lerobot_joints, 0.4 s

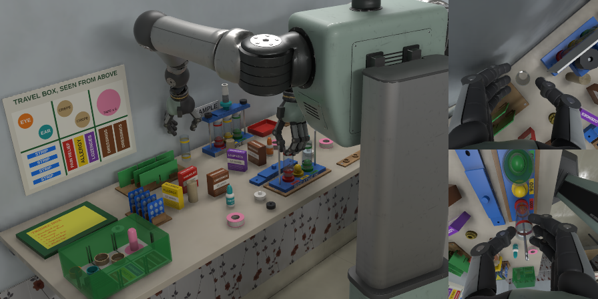R joints 95 19 -111 110 -59 4 -19, 411 3 1028, -12 19 -98, -94 -33 5, 27, tips 0 -21 144, 23 17 145, 0 24 147, -23 17 145. L joints 100 28 -131 73 -36 6 -153, 736 224 1032, 39 -13 -91, -41 -91 -4, 43, tips 0 31 145, 23 -29 146, 0 -30 147, -23 -29 147. Torso joints 900. Base. Camera -948 741 1759, 84 -33 -42, -39 -92 -6
{"right_j1.pos": 94.8, "right_j2.pos": 18.7, "right_j3.pos": -111.3, "right_j4.pos": 109.8, "right_j5.pos": -59.1, "right_j6.pos": 4.3, "right_j7.pos": -19.2, "right_grip.pos": 22, "right_thumb_x.pos": 0.0, "right_thumb_y.pos": -21.1, "right_thumb_z.pos": 144.5, "right_index_x.pos": 23.0, "right_index_y.pos": 17.2, "right_index_z.pos": 145.1, "right_middle_x.pos": 0.0, "right_middle_y.pos": 23.9, "right_middle_z.pos": 146.6, "right_ring_x.pos": -23.0, "right_ring_y.pos": 17.2, "right_ring_z.pos": 145.0, "left_j1.pos": 99.9, "left_j2.pos": 28.3, "left_j3.pos": -130.9, "left_j4.pos": 73.0, "left_j5.pos": -35.7, "left_j6.pos": 5.8, "left_j7.pos": -153.1, "left_grip.pos": 34, "left_thumb_x.pos": 0.0, "left_thumb_y.pos": 30.8, "left_thumb_z.pos": 145.3, "left_index_x.pos": 23.0, "left_index_y.pos": -29.2, "left_index_z.pos": 146.2, "left_middle_x.pos": 0.0, "left_middle_y.pos": -29.8, "left_middle_z.pos": 146.5, "left_ring_x.pos": -23.0, "left_ring_y.pos": -29.2, "left_ring_z.pos": 146.7, "t1.pos": 899.8, "forward.pos": 0.0, "left.pos": 0.0, "turn_left.pos": 0.0}

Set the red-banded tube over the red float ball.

{"right_j1.pos": 94.1, "right_j2.pos": 18.6, "right_j3.pos": -111.8, "right_j4.pos": 109.3, "right_j5.pos": -58.6, "right_j6.pos": 3.7, "right_j7.pos": -19.8, "right_grip.pos": 10, "right_thumb_x.pos": 0.0, "right_thumb_y.pos": -15.5, "right_thumb_z.pos": 142.0, "right_index_x.pos": 23.0, "right_index_y.pos": 17.3, "right_index_z.pos": 145.3, "right_middle_x.pos": 0.0, "right_middle_y.pos": 14.2, "right_middle_z.pos": 143.8, "right_ring_x.pos": -23.0, "right_ring_y.pos": 17.3, "right_ring_z.pos": 145.3, "left_j1.pos": 99.9, "left_j2.pos": 28.2, "left_j3.pos": -130.9, "left_j4.pos": 72.9, "left_j5.pos": -35.7, "left_j6.pos": 5.8, "left_j7.pos": -153.1, "left_grip.pos": 34, "left_thumb_x.pos": 0.0, "left_thumb_y.pos": 30.9, "left_thumb_z.pos": 145.3, "left_index_x.pos": 23.0, "left_index_y.pos": -29.4, "left_index_z.pos": 146.2, "left_middle_x.pos": 0.0, "left_middle_y.pos": -30.2, "left_middle_z.pos": 146.5, "left_ring_x.pos": -23.0, "left_ring_y.pos": -29.1, "left_ring_z.pos": 146.5, "t1.pos": 899.8, "forward.pos": 0.1, "left.pos": 0.0, "turn_left.pos": 0.0}
